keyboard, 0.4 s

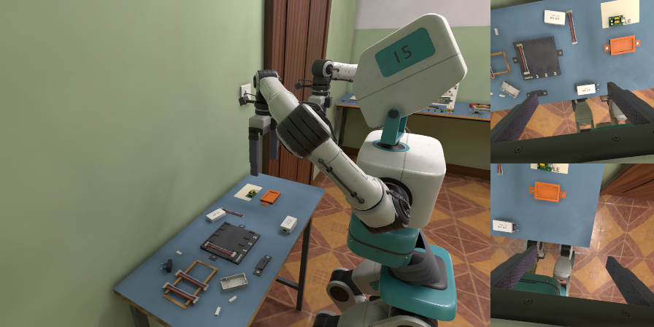R 277 364 1027, 0 100 0, 51 0 86, 128. L 59 373 797, 0 100 0, 50 0 86, 128. Base. Camera 635, -1 42 91, 100 1 0

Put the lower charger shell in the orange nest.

R> s1 L> s1 B 6 0 -1.7
